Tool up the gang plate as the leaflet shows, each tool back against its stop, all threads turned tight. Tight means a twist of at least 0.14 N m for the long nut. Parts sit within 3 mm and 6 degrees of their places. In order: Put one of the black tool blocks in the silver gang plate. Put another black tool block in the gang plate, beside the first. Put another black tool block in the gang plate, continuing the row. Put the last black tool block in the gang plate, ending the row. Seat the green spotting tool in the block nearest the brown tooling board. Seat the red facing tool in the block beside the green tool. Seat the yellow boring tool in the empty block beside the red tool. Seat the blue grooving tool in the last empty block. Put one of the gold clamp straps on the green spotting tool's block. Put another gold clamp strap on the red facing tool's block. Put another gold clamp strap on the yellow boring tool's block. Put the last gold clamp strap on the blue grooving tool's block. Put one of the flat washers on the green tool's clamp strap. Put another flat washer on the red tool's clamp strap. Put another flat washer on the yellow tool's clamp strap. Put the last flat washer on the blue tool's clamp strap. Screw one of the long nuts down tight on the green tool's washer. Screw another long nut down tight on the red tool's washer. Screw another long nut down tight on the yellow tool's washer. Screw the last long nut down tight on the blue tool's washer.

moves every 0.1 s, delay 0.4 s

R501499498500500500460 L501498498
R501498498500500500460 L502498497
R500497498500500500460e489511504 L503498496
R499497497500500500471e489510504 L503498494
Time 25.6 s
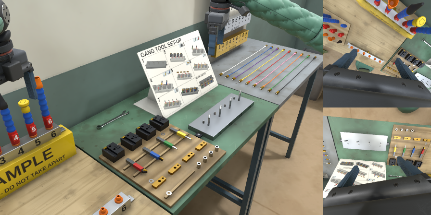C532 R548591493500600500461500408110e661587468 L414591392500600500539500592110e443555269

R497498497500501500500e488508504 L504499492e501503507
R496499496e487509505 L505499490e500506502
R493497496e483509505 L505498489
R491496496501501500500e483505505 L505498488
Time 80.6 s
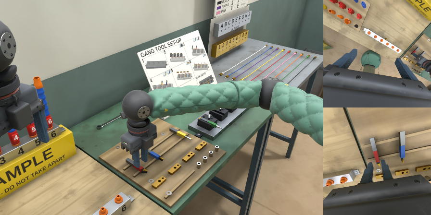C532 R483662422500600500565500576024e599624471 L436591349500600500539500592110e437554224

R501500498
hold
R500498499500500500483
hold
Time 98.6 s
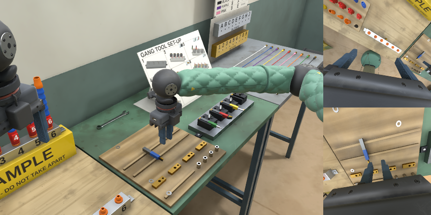C532 R502656442500600500565500576024e626612474 L436591349500600500539500592110e437554224

R500498499
hold
hold
hold
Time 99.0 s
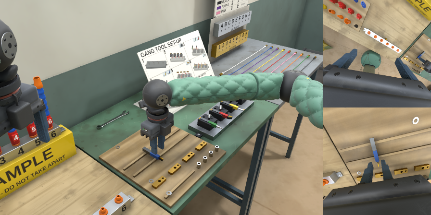C532 R497660437500600500565500576024e617617473 L436591349500600500539500592110e437554224

R501505499
R501511499
R501515499
R500515499
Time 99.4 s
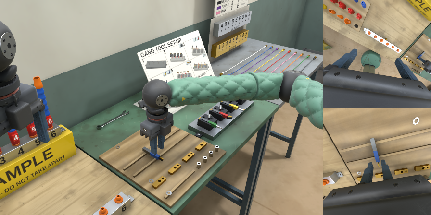C532 R496660437500600500565500576024e617618473 L436591349500600500539500592110e437554224

R500512498
R501507498
R501502498
hold
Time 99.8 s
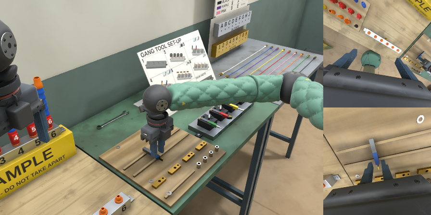C532 R497666437500600500565500576024e618619473 L436591349500600500539500592110e437554224

R500498499
R500498499500500500483
hold
hold
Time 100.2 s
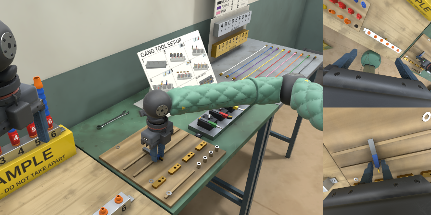C532 R497669437500600500565500576024e618620473 L436591349500600500539500592110e437554224

hold
hold
hold
R501493499
R501487499
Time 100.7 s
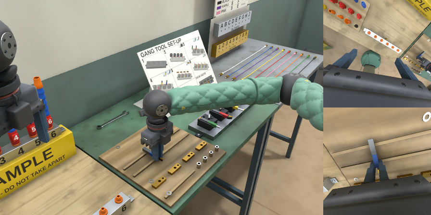C532 R497669437500600500565500576011e618620473 L436591349500600500539500592110e437554224

R503474501
R507464504501500500500e501488503
R516462513
R527469522
R537481532500500501500
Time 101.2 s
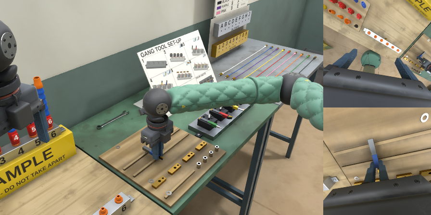C532 R497667437500600500565500576011e618619473 L436591349500600500539500592110e437554224

R543492536
R546497539501500501500
R545498539
R545498539
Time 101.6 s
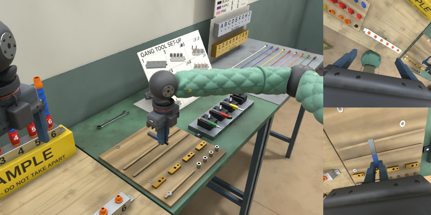C532 R503653443500600501565500576011e625612474 L436591349500600500539500592110e437554224

R545498538501501501500
R546497540
R546497539501500501500
R545498539
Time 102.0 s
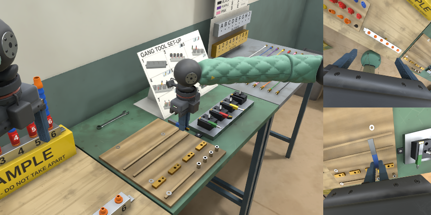C532 R522652460499600501565500576011e649599471 L436591349500600500539500592110e437554224

R546498540501500500500e529478485
R546498539501500501500e525480485
R545498538501500501500e524482485
R546498539e521484486
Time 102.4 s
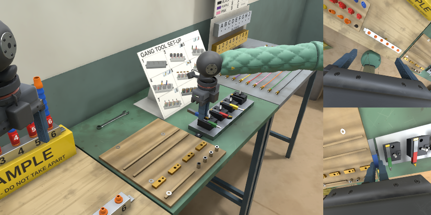C532 R541652476497600502565500576011e668585464 L436591349500600500539500592110e437554224

R546497539502500500500e518487487
R545497539502500501500
R545498539
R544498538
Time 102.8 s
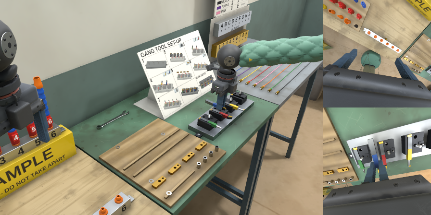C532 R560652494496600503565501576011e682574456 L436591349500600500539500592110e437554224

R540498534
R532499526501500500500e503500498
R520501516e502505500
R510506507
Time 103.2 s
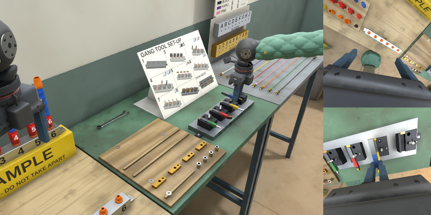C532 R580652511495600504565500576011e691566449 L436591349500600500539500592110e437555224

R504511502
R500511499
R500507498
R500502498501500501500
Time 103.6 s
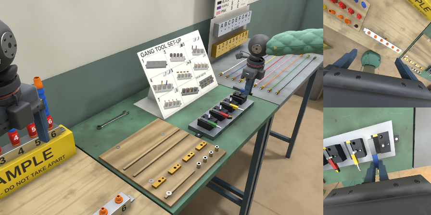C532 R593653523495600504565500576011e695564446 L436591349500600500539500592110e437554224

hold
hold
hold
R501501499
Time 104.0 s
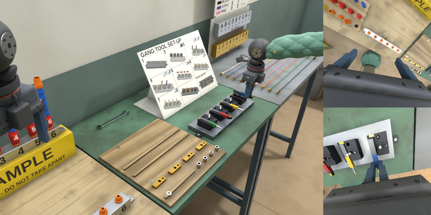C532 R594658523495600504565500576011e694565447 L436591349500600500539500592110e437555224

R501505500
R501506499
R500505499
R501503499
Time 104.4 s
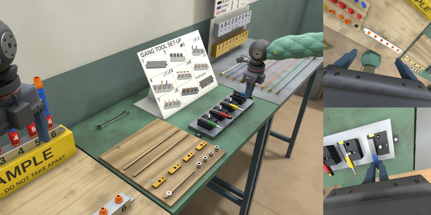C532 R594658523495600505565500576011e694565447 L436591349500600500539500592110e437554223

R501501499
R502500499
hold
R502500500
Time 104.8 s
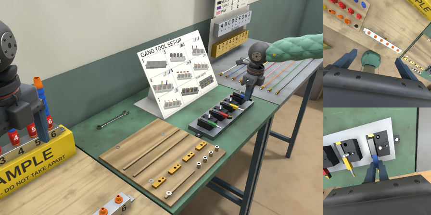C532 R594661524495600505565500576011e693565447 L436591349500600500539500592110e437555224

R502501501
hold
R501500499
R501499498499501499500
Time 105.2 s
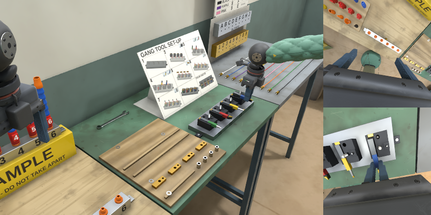C532 R594661524494600505565500576011e693565447 L436591349500600500539500592110e437554224

R501500498498501498500
R500500498497500497500
R499499498497500496500
R498499499
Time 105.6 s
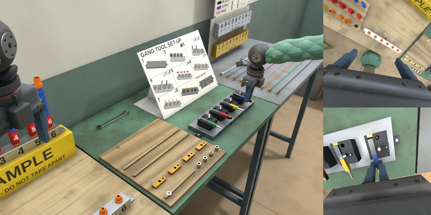C532 R594663524494600505565500576011e693566448 L436591350500600500539500592110e437555224

R497498500
R498498501
R498498501500500500500
hold
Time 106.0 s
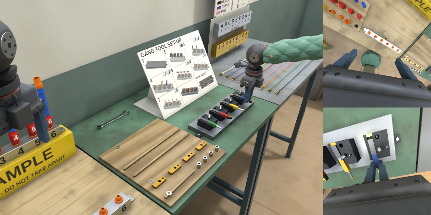C532 R595663524499600501565500576011e691567450 L436591349500600500539500592110e437554224

hold
hold
R500499499500500500510
R500499499500500500509
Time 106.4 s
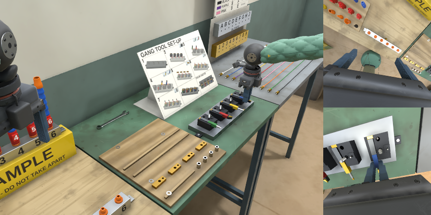C532 R593663525500600500565500576011e690568451 L436591349500600500539500592110e437554224

hold
hold
R501495498
R501490498
R501482499
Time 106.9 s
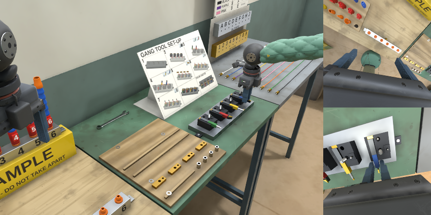C532 R593663525500600500565500576020e689568451 L436591349500600500539500592110e437554224

R501473499
R499472496500501500500
R495481492500504500500e497504503
R487490483500510500510e495507505
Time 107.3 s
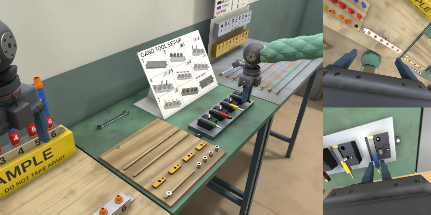C532 R593662525500600500565500576020e690568451 L436591349500600500539500592110e437554223

R477496471500518500500e492507507
R470498461500524500500e490506508
R465498454500528500500e488508510
R462498450500531500500e485511512
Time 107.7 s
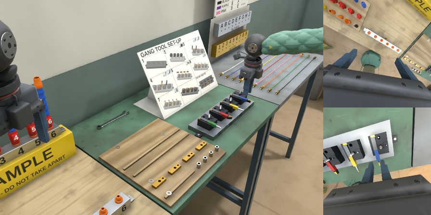C532 R592653523500600500567500574020e691566449 L436591349500600500539500592110e437554223

R462498450500531500500e482513514
R461498450500531500500e480517516
R462498452500531500500e478519517
R462499452500531501500e475522518
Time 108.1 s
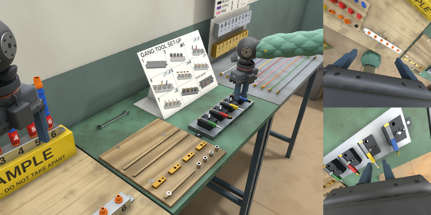C532 R580652509500600500588500548030e690567450 L436591349500600500539500592110e437554224

R462499450500531500500
R462500451499531500500
R463506451499530500500
R465513454500529501500
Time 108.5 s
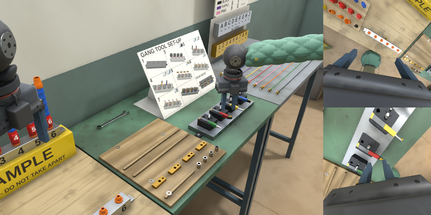C532 R563652488500600501600499505030e684572455 L436591349500600500539500592110e437554224

R470521461500525500500
R478521471500519500500
R487515481500511500500
R495507490500505501500
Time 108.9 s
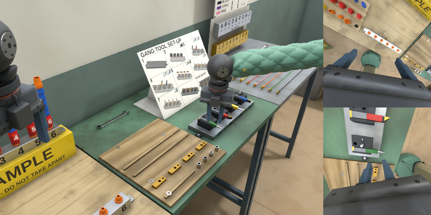C532 R547654467501600500592499460030e672582463 L436591349500600500539500592110e437554224

hold
hold
hold
hold
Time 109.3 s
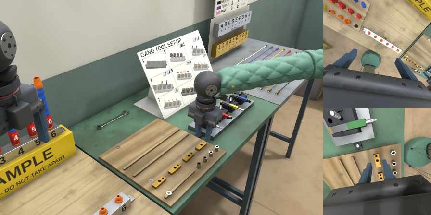C532 R537662455501600500577500436030e662591467 L436591350500600500539500592110e437554224

hold
R500504499
R501510499
R501514499
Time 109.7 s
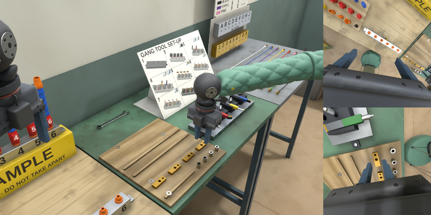C532 R536663454500600500576500435030e661591467 L436591349500600500539500592110e437554224

R501514499
R500511498
R500506499
R501502499
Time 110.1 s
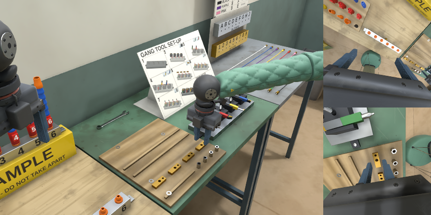C532 R536665454500600500576500435030e661592468 L436591349500600500539500592110e437554224

hold
hold
R500498499500500500484
hold
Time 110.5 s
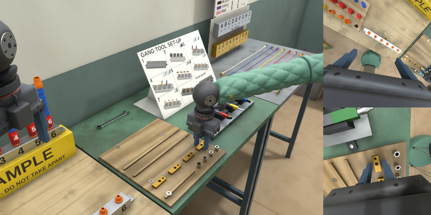C532 R536671454500600500576500435030e660593468 L436591349500600500539500592110e437554224

hold
hold
hold
hold
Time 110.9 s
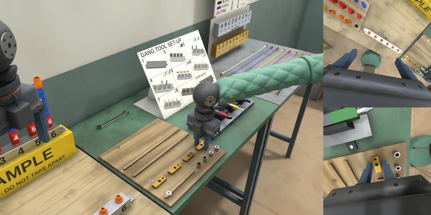C532 R536671454500600500576500435019e660593468 L436591349500600500539500592110e437554224

R501494498
R501487499
R501472500
R502460504
R506459514
R510466527
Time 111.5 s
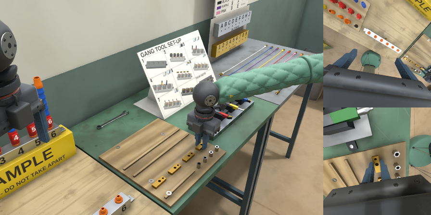C532 R536670454500600500576500435017e660593468 L436591349500600500539500592110e437554224

R514479541
R518491551
R517498549
R515499542
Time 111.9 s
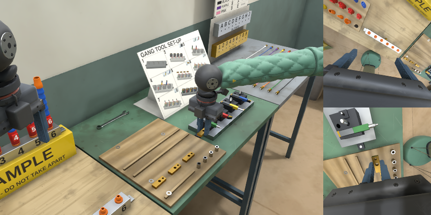C532 R538655459500600500576500435017e663589467 L436591349500600500539500592110e437554224

R510499527e499505501
R506499513
R502498504
hold
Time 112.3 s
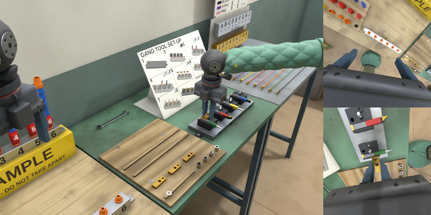C532 R544652479500600499576500435017e669583464 L436591349500600500539500592110e437554224

hold
R501501499
R501504499
R500504498
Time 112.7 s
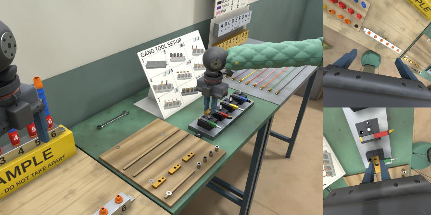C532 R547652485500600500576500435017e671583463 L436591349500600500539500592110e437554223

R500504498
R501503499
R501504499
R501504499
R500505499
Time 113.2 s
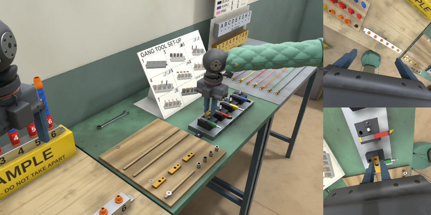C532 R547654485500600500576500435017e671583463 L436591349500600500539500592110e437554224

R500505499
R500504498
R501503498
R501503499
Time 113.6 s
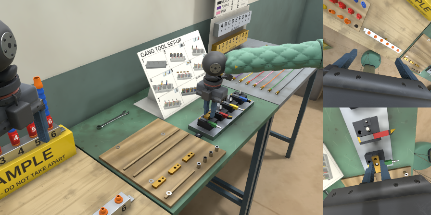C532 R547657485500600500576500435017e671583463 L436591349500600500539500592110e437554224

R501501499
hold
hold
R501499499500501500510
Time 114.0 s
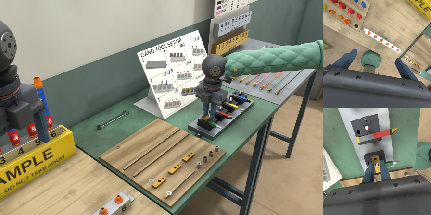C532 R546660485500600500576500435017e670584464 L436591349500600500539500592110e437554224

R501499499500501500508
hold
hold
R500496498
R500492498
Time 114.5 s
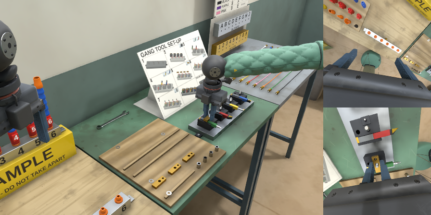C532 R547660485500600500576500435017e670584464 L436591349500600500539500592110e437554224

R501485498
R501478499
R498479495
R495487488
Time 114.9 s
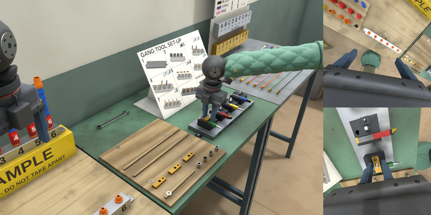C532 R547660485500600500575500434025e670584464 L436591349500600500539500592110e437554224

R489494476500499500504
R483497464
R478498454
R474499447
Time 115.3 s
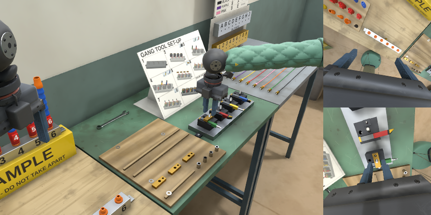C532 R546653485500600500575500434025e671583463 L436591349500600500539500592110e437554224

R474501447
R475507447
R477514450
R479521456
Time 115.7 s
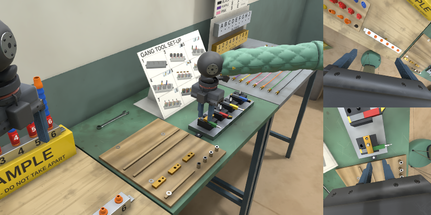C532 R539652471500600500576500435029e665587466 L436591349500600500539500592110e437554224

R485520468
R492515480
R498506491
R500501496
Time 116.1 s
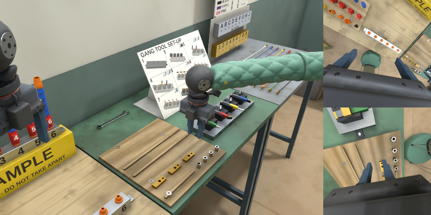C532 R528656449500600500576500435029e653598470 L436591349500600500539500592110e437554224

hold
hold
hold
R500504499
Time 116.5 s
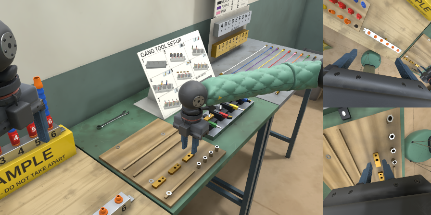C532 R524663440500600500576500435029e646604471 L436591349500600500539500592110e437554224

R500510499
R501514499
R501514499
R501511499
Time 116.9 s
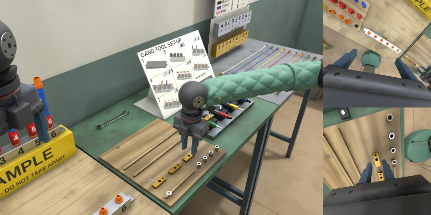C532 R524663440500600500576500435029e646604471 L436591349500600500539500592110e437554224

R501506498
R500502498
hold
hold
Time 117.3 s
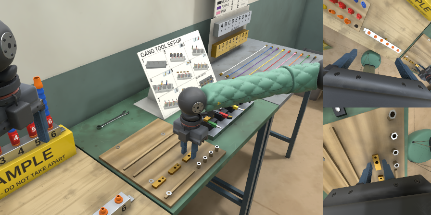C532 R524669440500600500576500435029e646605471 L436591349500600500539500592110e437554224

R501498499500500500484
hold
hold
hold
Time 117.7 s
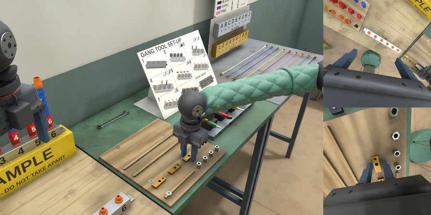C532 R523671440500600500576500435029e645606471 L436591349500600500539500592110e437554224

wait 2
R501494499
R501487499
R501473500
R503461503
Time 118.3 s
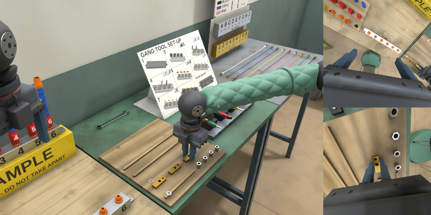C532 R524671440500600500576500435017e646606471 L436591349500600500539500592110e437554224

R509459513
R515465524
R523478537
R529490545
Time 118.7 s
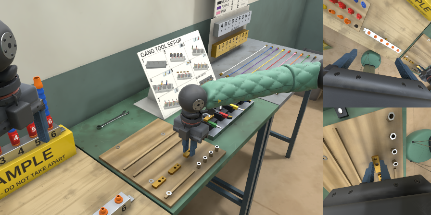C532 R524664440500600500576500435017e646605471 L436591349500600500539500592110e437554224

R532496551
R532498552
R531498551e523485491
R532498553
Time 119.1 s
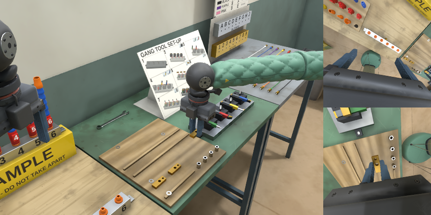C532 R531652452500600500576500435017e655596470 L436591349500600500539500592110e437554224

R532498551
R533498551
R529499545
R523499537
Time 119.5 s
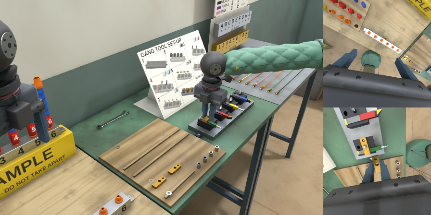C532 R545652475500600499576499435017e669584464 L436591349500600500539500592110e437554224

R515499524
R508499511
R504499503
R501498500501501500500
